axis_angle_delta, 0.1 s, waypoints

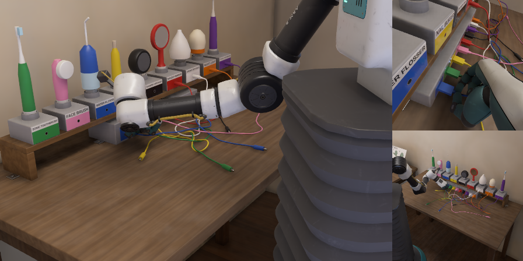R 438 -524 24, 31 -26 -92, -64 -77 0, 0, tips 17 38 106, 19 52 109, 7 45 62, -10 43 56, -22 42 51. Base. Camera 370 706 533, -8 -92 -38, -100 9 -1

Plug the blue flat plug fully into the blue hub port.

position: 0.3 -0.1 0.1; rotation: -0.66 0.75 -0.08 0.5; thumb: 0.2 1.3 -0.8; index: 0.3 -1.4 -1.0; middle: 0.0 -0.1 0.1; ring: 0.0 -0.1 0.0; little: 0.0 0.0 0.0
base: 0.0 0.0 0.0
